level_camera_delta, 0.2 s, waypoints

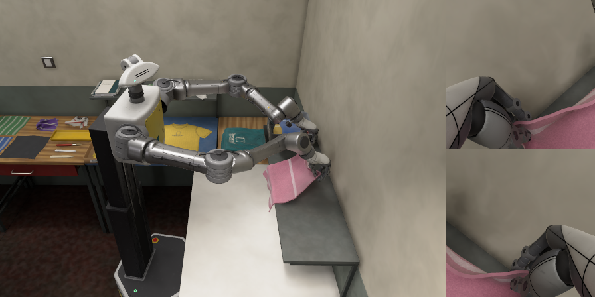R 417 1005 1129, 5 100 1, 100 -5 5, 0, tips 18 46 133, 28 57 136, 6 59 136, -11 51 132. L 418 1004 1351, 6 100 -1, -99 6 15, 0, tips 18 -47 133, 31 -56 136, 7 -56 136, -11 -51 131. Base. Camera 1485, 0 61 80, 100 0 0

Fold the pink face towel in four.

R500500500t503528486i493483491m499490495 L500500500t503471485i489518491m498511494r500500500 B500500500
